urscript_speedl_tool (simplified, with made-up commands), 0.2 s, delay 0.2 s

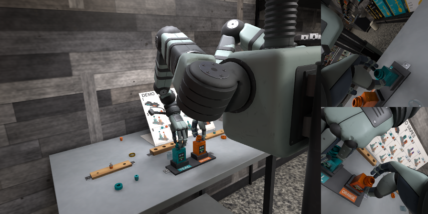R 145 345 830, 0 100 -1, -42 0 91, 36, tips 12 15 104, 20 64 105, 5 63 105, -8 34 55. L 49 345 776, 0 100 -1, -42 1 91, 36, tips 12 -15 105, 20 -64 105, 6 -64 106, -9 -34 55. Base. Camera 451, -2 24 97, 100 7 0

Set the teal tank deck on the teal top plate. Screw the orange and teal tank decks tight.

right: speedl(in_tool([-0.009, 0.000, 0.003, 0.04, -0.02, -1.35]), a=5)
right: rq_move(141)
right: set_thumb([0.000, 0.000, 0.000])
right: set_index([0.000, 0.000, 0.000])
right: set_middle([0.000, 0.000, 0.000])
right: set_ring([0.000, 0.000, 0.000])
left: speedl(in_tool([0.003, 0.000, -0.002, -0.01, -0.03, -1.38]), a=5)
left: rq_move(140)
left: set_thumb([0.000, 0.000, 0.000])
left: set_index([0.000, 0.000, 0.000])
left: set_middle([0.000, 0.000, 0.000])
left: set_ring([0.000, 0.000, 0.000])
set_base([0.000, 0.000, 0.00])
